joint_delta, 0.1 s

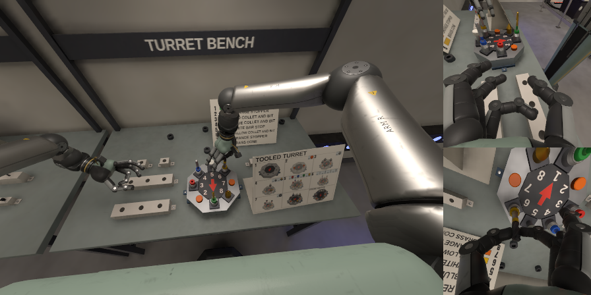R joints 100 17 -113 91 -67 11 44, 533 -53 186, -3 5 -100, -51 86 6, 8, tips 0 -15 128, 23 78 145, 0 11 131, -23 81 144. L joints 89 64 -120 77 -59 68 90, 446 329 198, -22 -86 -46, -97 26 -1, 36, tips 0 28 145, 23 -51 147, 0 -26 146, -23 22 97. Torso joints 849. Base. Head -5 50. Camera 133 -4 751, 64 -6 -77, -9 -100 0

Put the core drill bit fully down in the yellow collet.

R495499498497503496498492t500518488i500500500m500471476r500500500 L500500500500500500500499t500500499i500500500m500500500r500500500 B500500500 E500500
